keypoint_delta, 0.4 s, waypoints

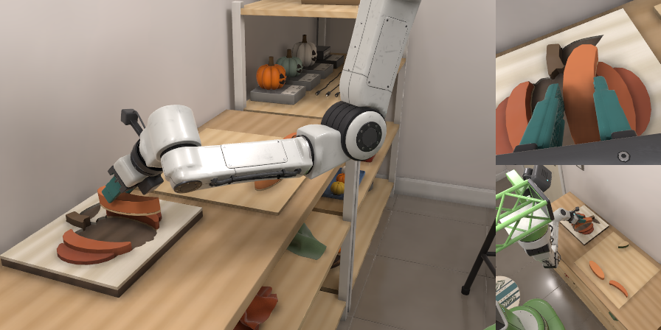R -259 435 910, -59 67 44, 59 -1 80, 33. Base. Camera 540, -1 39 92, 100 2 0

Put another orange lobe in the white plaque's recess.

R482515465507502490461502442 B500500500
